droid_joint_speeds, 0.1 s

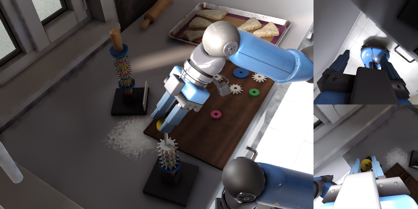R joints -28 35 93 3 -86 -4, 658 103 275, 56 36 -74, 54 -84 0, 35. L joints 6 11 104 0 -115 -6, 488 257 82, 0 0 -100, 0 -100 0, 94. Torso joints 789. Base. Camera 550 561 818, 17 -67 -72, -98 -14 -10

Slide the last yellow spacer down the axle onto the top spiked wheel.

[0.00, -0.04, 0.00, 0.00, 0.05, 0.00, 1.00, 0.00, 0.00, 0.00, 0.00, 0.00, 0.00, 0.00, 0.000, 0.000, 0.000, 0.00]
